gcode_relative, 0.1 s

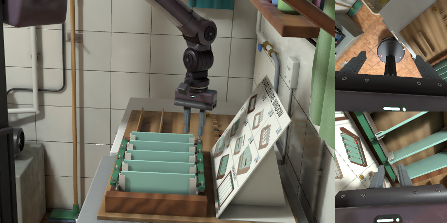R 253 -565 138, 0 0 -100, -43 90 0, 30. L 481 37 479, 0 0 -100, 0 -100 0, 110. Base. Camera -783 -1547 669, 65 69 -32, 73 -68 4

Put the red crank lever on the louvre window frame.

T1 G91 G1 X24.1 Y14.2 Z0.4 A-0.2 B-0.2 C-6.9 S30.1
